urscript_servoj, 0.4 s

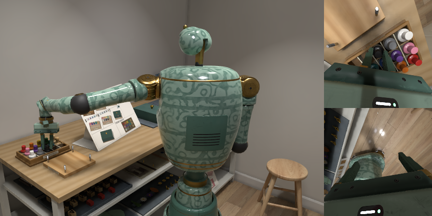R joints 1 -1 -4 100 38 -117 43, 351 -216 691, 0 0 -100, 0 -100 0, 110. L joints 114 116 -117 72 110 -102 -8, 110 745 898, -19 1 -98, 0 100 1, 27. Torso joints 337. Base. Camera -1280 317 1573, 94 -10 -32, -10 -99 2
servoj([0.0250, -0.0130, -0.0707, 1.7523, 0.6640, -2.0418, 0.7520]) # right
rq_move(0) # right
servoj([1.9896, 2.0198, -2.0459, 1.2546, 1.9255, -1.7801, -0.1482]) # left
rq_move(192) # left
set_torso([0.337])
set_base([0.000, 0.000, 0.0000])

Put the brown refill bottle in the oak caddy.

servoj([1.9100, 2.0421, -1.9071, 1.3215, 1.9784, -1.8849, -0.0809]) # left
set_base([0.000, 0.000, 0.0001])
